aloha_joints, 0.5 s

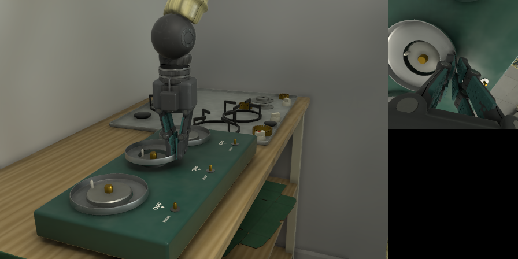R joints 126 -7 28 100 -35 -33 -30, 690 77 101, -1 0 -100, -99 12 1, 7. Torso joints 715. Camera 545 884 417, 13 -94 -32, -99 -13 -1
[2.202, -0.122, 0.491, 1.751, -0.618, -0.579, -0.517, 0.07, 0.715]

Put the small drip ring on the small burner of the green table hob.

[2.177, -0.138, 0.475, 1.743, -0.624, -0.553, -0.511, 0.05, 0.715]
